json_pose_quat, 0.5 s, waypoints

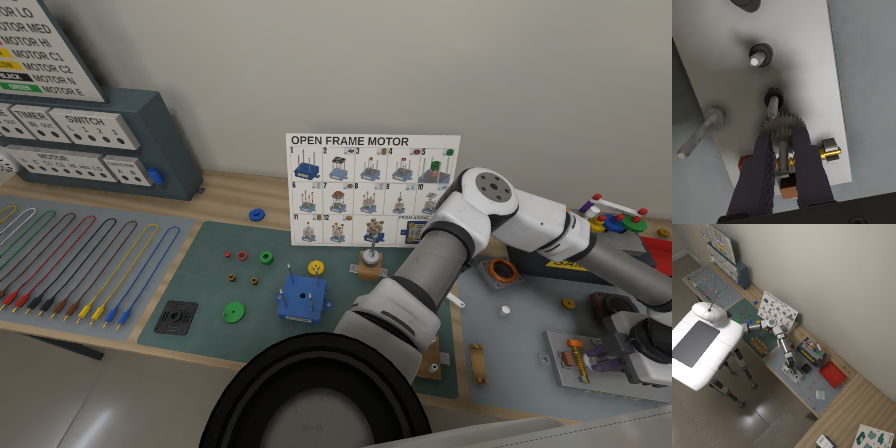R 294 -553 49, 0 0 -100, -95 30 0, 15. Base. Head -9 52. Camera 244 -11 664, 61 -9 -79, -15 -99 0
{"arm": {"position": [0.294, -0.553, 0.049], "rotation": [0.001, 0.592, -0.806, -0.001], "gripper": 0.015}, "base": [0.000, 0.000, 0.000], "head": [-0.150, 0.909]}

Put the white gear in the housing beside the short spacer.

{"arm": {"position": [0.294, -0.553, 0.047], "rotation": [0.002, 0.592, -0.806, 0.000], "gripper": 0.030}, "head": [-0.151, 0.909]}
